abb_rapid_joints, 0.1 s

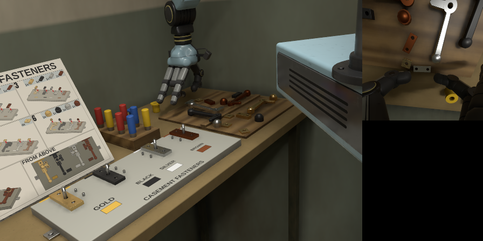R joints -25 62 -1 70 1 48 -116, 817 347 50, 0 0 -100, -77 64 0, 46, tips 0 -36 158, 30 124 157, 0 33 160, -30 122 159. Torso joints 620. Base. Camera -372 403 401, 94 -1 -35, -6 -99 -11
MoveAbsJ [-25.2,62.1,-1.1,70.1,1.2,47.6,-116.3], vmax, fine, tool0;
g_MoveTo 45.7;
Set_thumb [0.0,-35.8,158.1];
Set_index [30.3,124.4,157.1];
Set_middle [0.0,33.2,159.9];
Set_ring [-30.3,122.1,159.4];
Set_torso [620.3];
Set_base [0.0,0.0,0.0];

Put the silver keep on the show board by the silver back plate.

MoveAbsJ [-25.1,62.7,-0.9,69.7,1.1,47.5,-116.7], vmax, fine, tool0;
g_MoveTo 45.9;
Set_thumb [0.0,-36.1,158.2];
Set_index [30.3,124.5,157.0];
Set_middle [0.0,32.7,160.2];
Set_ring [-30.3,125.2,156.3];
Set_base [-0.1,0.0,0.0];
